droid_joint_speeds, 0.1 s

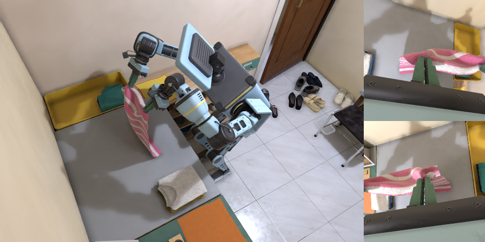R joints 147 27 -63 87 82 -99 56, 589 -112 729, 58 21 -79, 13 -98 -17, 4. L joints 153 24 -72 85 86 -93 61, 588 72 733, 59 -21 -78, -12 -98 17, 4. Torso joints 273. Base. Camera 871 859 1754, -31 -51 -80, -88 48 4

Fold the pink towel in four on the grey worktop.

[0.06, -0.01, -0.32, -0.18, 0.04, 0.22, -0.14, 1.00, -0.13, -0.01, -0.07, -0.11, -0.11, 0.14, -0.12, 1.00, 0.000, 0.000, 0.000, 0.00]
